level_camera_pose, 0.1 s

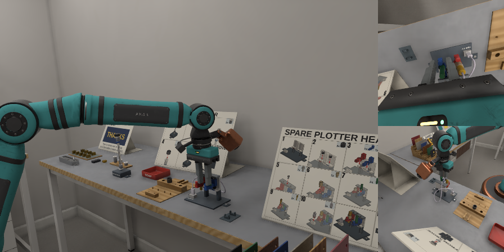R 22 395 1099, 0 100 0, -70 0 71, 26. Camera 491, -1 18 98, 100 8 0
R506599525500600500430500571026

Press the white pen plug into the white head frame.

R506601525500600500430500571026
